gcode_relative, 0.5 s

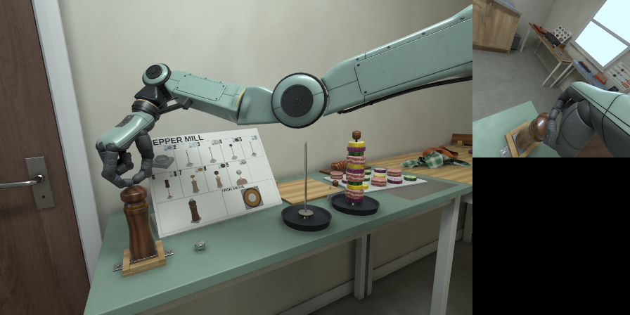R 813 136 182, 0 0 -100, 23 97 0, 0, tips 22 46 128, 25 66 131, 8 54 76, -14 51 68. Base. Camera 404 488 325, 40 -90 -19, -92 -39 -6

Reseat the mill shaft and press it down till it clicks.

G91 G1 X0.1 Y0.0 Z-5.3
M100 (thumb) 0.2 2.3 -0.1
M100 (index) 0.5 -2.6 -1.5
M100 (middle) 0.0 0.0 -0.9
